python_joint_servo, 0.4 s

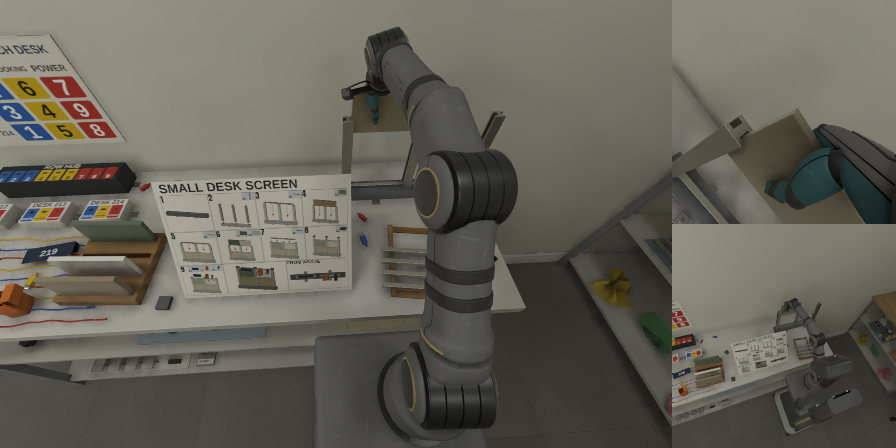R joints 2 31 11 62 -18 52 7, 636 21 282, -2 -16 -99, 100 3 -3, 8, tips 13 28 104, 18 49 105, 4 49 105. Torso joints 581. Base. Camera 13 154 694, 59 -4 -81, -6 -100 0
arm.servo_j([0.043, 0.549, 0.186, 1.090, -0.320, 0.912, 0.120])
arm.gripper.move(0.008)
arm.move_thumb(0.013, 0.028, 0.104)
arm.move_index(0.018, 0.049, 0.105)
arm.move_middle(0.004, 0.049, 0.105)
torso.move(0.581)
base.move(0.000, 0.000, 0.000)

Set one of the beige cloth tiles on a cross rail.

arm.servo_j([0.024, 0.559, 0.147, 1.267, -0.360, 0.728, 0.203])
arm.gripper.move(0.000)
arm.move_thumb(0.013, 0.036, 0.102)
arm.move_index(0.017, 0.044, 0.104)
arm.move_middle(0.003, 0.047, 0.104)
